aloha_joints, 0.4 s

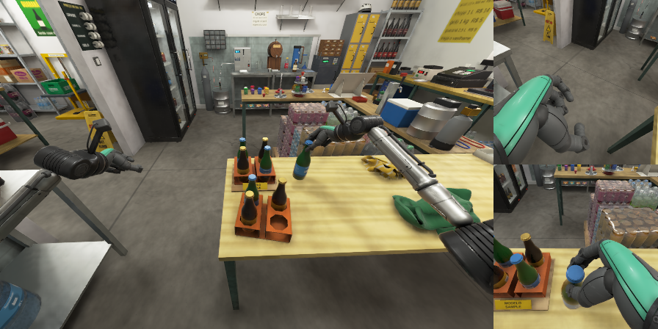R joints 52 42 -32 78 58 -59 44, 661 -268 248, 17 54 -83, 95 -31 0, 21, tips 13 30 124, 25 62 125, 7 69 125, -10 42 56, -22 41 51. L joints 16 54 -5 111 34 -65 85, 563 351 248, 48 -43 -76, -66 -75 0, 25, tips 17 -19 106, 17 -75 107, 6 -44 74, -10 -40 66, -21 -39 59. Torso joints 343. Base. Camera 106 -3 594, 79 -3 -61, -4 -100 0
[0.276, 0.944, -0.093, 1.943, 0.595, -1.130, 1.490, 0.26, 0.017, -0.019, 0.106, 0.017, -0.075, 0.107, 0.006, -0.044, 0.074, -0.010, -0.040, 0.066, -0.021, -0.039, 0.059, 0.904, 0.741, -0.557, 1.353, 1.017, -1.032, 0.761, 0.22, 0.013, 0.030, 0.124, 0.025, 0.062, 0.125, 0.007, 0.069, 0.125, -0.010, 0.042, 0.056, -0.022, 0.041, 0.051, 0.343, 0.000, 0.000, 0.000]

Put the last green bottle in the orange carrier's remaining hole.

[0.274, 0.945, -0.092, 1.944, 0.595, -1.130, 1.490, 0.27, 0.016, -0.019, 0.106, 0.017, -0.076, 0.107, 0.006, -0.044, 0.074, -0.010, -0.040, 0.066, -0.021, -0.039, 0.059, 0.603, 0.965, -0.473, 1.939, 0.725, -1.154, 1.395, 0.06, 0.020, 0.063, 0.109, 0.021, 0.044, 0.118, 0.006, 0.053, 0.119, -0.010, 0.043, 0.056, -0.021, 0.040, 0.051, 0.343, 0.000, 0.000, 0.000]
